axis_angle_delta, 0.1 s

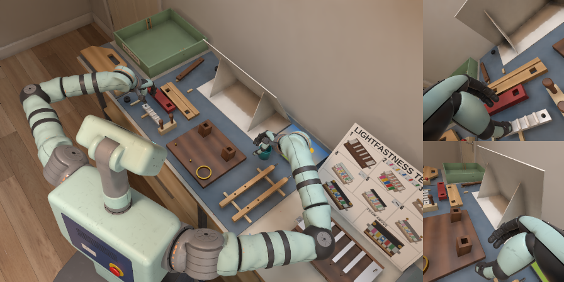R 532 -165 181, -32 48 -81, 92 38 -14, 35, tips 13 15 104, 18 63 105, 4 64 105. L 538 318 153, 0 1 -100, -100 0 0, 36, tips 13 -15 105, 18 -63 105, 4 -64 105. Base. Camera -150 -394 1192, 50 30 -81, 53 -85 1

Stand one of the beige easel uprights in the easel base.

right position: -2.0 -0.6 -2.9; rotation: -0.14 -0.37 0.92 14.7; gripper: 3.6; thumb: 0.0 0.0 0.0; index: 0.0 0.0 0.0; middle: 0.0 0.0 0.0
left position: 0.0 0.0 0.0; gripper: 3.6; thumb: 0.0 0.0 0.0; index: 0.0 0.0 0.0; middle: 0.0 0.0 0.0
base: 0.0 0.0 0.0
